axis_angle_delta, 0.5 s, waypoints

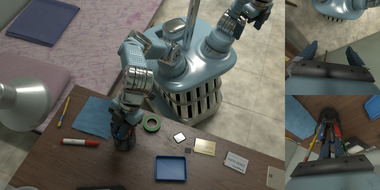R 420 -632 117, 9 -37 -93, 95 32 -4, 17. L 312 -26 176, 0 0 -100, 0 100 0, 94. Camera 754 -735 878, -47 26 -84, 50 87 0

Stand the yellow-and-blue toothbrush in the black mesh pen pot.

right position: -0.4 0.5 6.3; rotation: -0.88 -0.46 0.10 7.4
left position: 0.0 0.0 0.0; rotation: -0.70 -0.72 0.00 0.1
